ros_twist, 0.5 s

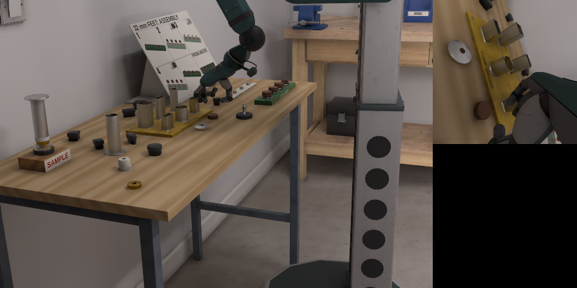R 379 -47 42, 8 -30 -95, 97 25 0, 23, tips 17 21 106, 17 73 107, 6 44 75. Base. Camera 8 1684 504, 20 -93 -32, -98 -20 -4

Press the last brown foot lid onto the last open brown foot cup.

twist: {linear: {x: 0.008, y: 0.016, z: -0.022}, angular: {x: -0.01, y: 0.01, z: 0.06}}
gripper: {position: 0.022}
thumb: {thumb_x: 0.000, thumb_y: 0.000, thumb_z: 0.000}
index: {index_x: 0.000, index_y: 0.000, index_z: 0.000}
middle: {middle_x: 0.000, middle_y: 0.000, middle_z: 0.000}
cmd_vel: {linear: {x: 0.000, y: 0.000}, angular: {z: 0.000}}
